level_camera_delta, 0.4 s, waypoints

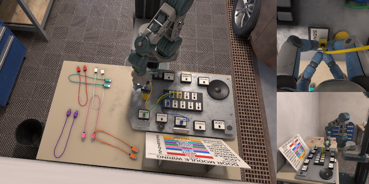R 36 998 452, 11 99 -3, -74 6 -67, 15, tips 0 -23 156, 22 0 156, 0 11 151, -11 0 151. Base. Camera 1074, 1 93 38, 100 -1 0

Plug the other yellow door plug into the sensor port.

R501497500501500521485t500511495i483500492m500496498r504500498 B500500500
